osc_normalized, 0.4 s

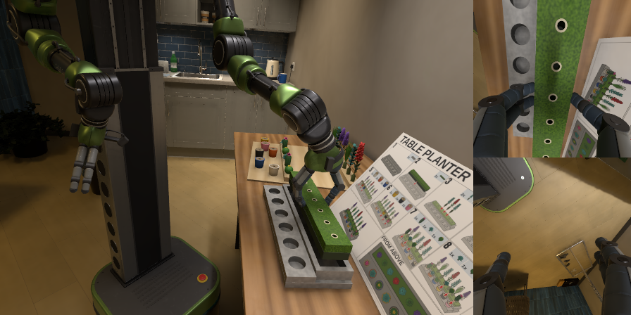R 138 -267 118, 7 -35 -93, 89 -40 22, 126, tips 0 -75 146, 12 74 147, -12 74 147. L 592 108 102, -1 -2 -100, 74 68 -2, 49, tips 0 34 145, 12 -32 146, -12 -32 146. Base. Camera 796 -467 453, -58 71 -40, 75 65 6

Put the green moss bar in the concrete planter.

[0.000, 0.000, 0.000, 0.000, 0.000, 0.000, -1.00, 0.000, 0.000, 0.000, 0.000, 0.000, 0.000, 0.000, 0.000, 0.000, 0.000, 0.003, -0.020, 0.009, -0.009, 0.000, 0.46, 0.000, 0.000, 0.000, 0.000, 0.000, 0.000, 0.000, 0.000, 0.000, 0.000, 0.000, 0.000]
